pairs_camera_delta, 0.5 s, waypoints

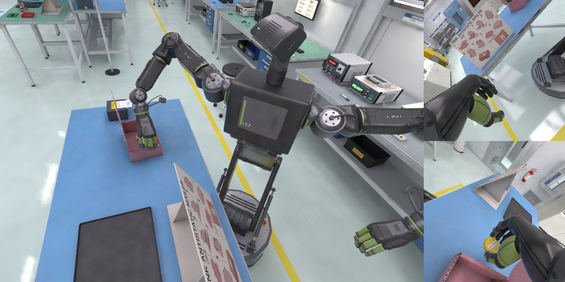R -276 14 1025, -7 74 67, 41 64 -65, 34, tips 16 19 124, 21 67 126, 4 68 125, -12 62 122, -28 64 109. L 509 332 727, -8 74 66, 100 3 9, 40, tips 15 -19 125, 21 -74 125, 4 -75 125, -12 -75 121, -28 -77 109. Base. Camera 855, 8 -73 -67

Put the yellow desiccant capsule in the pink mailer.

R: position x=-73 y=-80 z=+93 rotation rx=+0.1 ry=+0.3 rz=-0.3 grip=-15 thumb thumb_x=+0 thumb_y=+19 thumb_z=-4 index index_x=+0 index_y=-11 index_z=-3 middle middle_x=+0 middle_y=-6 middle_z=-2 ring ring_x=+0 ring_y=+0 ring_z=+0 little little_x=+0 little_y=+0 little_z=+0 | L: position x=+0 y=-1 z=+0 grip=-1 thumb thumb_x=+0 thumb_y=+0 thumb_z=+0 index index_x=+0 index_y=+1 index_z=+0 ring ring_x=+0 ring_y=+0 ring_z=+0 little little_x=+0 little_y=+0 little_z=+0
